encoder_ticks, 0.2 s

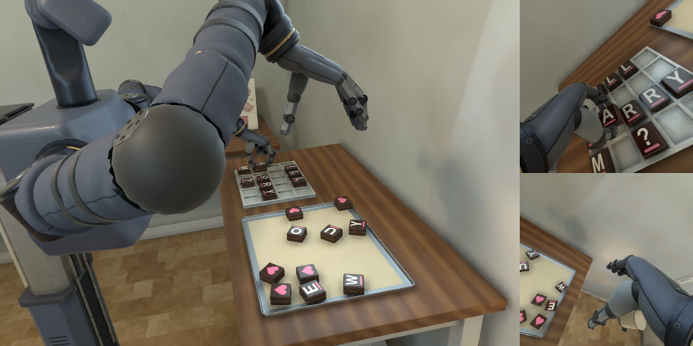R joints 115 42 -76 111 -96 99 -113, 489 -141 408, 0 0 -100, 100 0 0, 96, tips 15 -12 123, 21 106 124, 4 106 125, -13 107 122, -28 104 102. L joints 88 107 -108 111 75 -35 14, 393 527 70, 0 0 -100, -100 -5 0, 37, tips 15 -21 124, 24 -73 125, 7 -73 125, -10 -41 61, -22 -40 55. Torso joints 719. Camera 374 -742 601, 1 91 -41, 99 -5 -10
3362,2526,1181,3307,957,3170,764,96,15,-12,123,21,106,124,4,106,125,-13,107,122,-28,104,102,3049,3261,822,3314,2897,1648,2208,37,15,-21,124,24,-73,125,7,-73,125,-10,-41,61,-22,-40,55,719

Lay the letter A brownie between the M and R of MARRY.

3362,2526,1181,3307,957,3170,764,96,15,-12,123,21,106,124,4,106,125,-13,107,122,-28,104,102,3042,3263,824,3287,2902,1656,2209,22,16,-25,124,23,-71,125,7,-71,124,-11,-41,61,-21,-40,55,719
